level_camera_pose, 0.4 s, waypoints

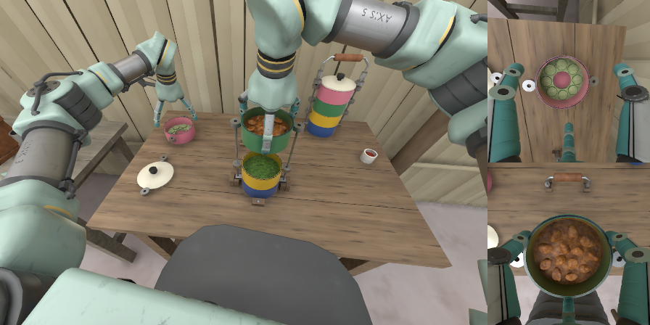R 56 260 350, 3 97 24, 81 12 -57, 119, tips 0 -68 147, 58 33 147, -59 33 147. L -275 394 612, -18 96 20, -39 -26 89, 142, tips 0 82 147, 71 -41 147, -71 -41 147. Base. Head 12 48. Camera 510, 0 75 66, 100 0 0
R514565338503597524581512443119t500500500i500500500m500500500 L431598403482596520461474589142t500500500i500500500m500500500 B500500500 E500500

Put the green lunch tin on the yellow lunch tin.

R514579338503597524581512443104t500529501i462474496m540474496 Lm501499500
